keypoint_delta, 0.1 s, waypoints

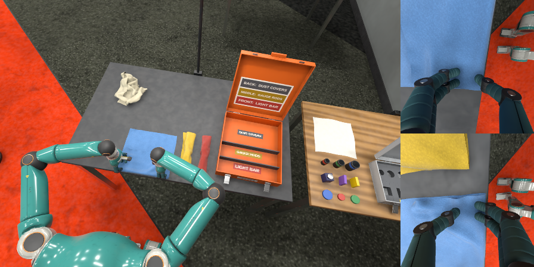R -146 1106 339, 0 100 0, -17 0 -99, 26, tips 0 -22 145, 12 21 146, -12 21 146. L -379 1106 371, 1 100 0, -16 0 -99, 26, tips 0 22 145, 12 -21 146, -12 -21 147. Base. Camera 1124, 4 89 46, 100 -5 0

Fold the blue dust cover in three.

R497501483501500503499500494t500500500i500501501m500501500 L496501483503500502501500493i500500500m500500500 B501500500
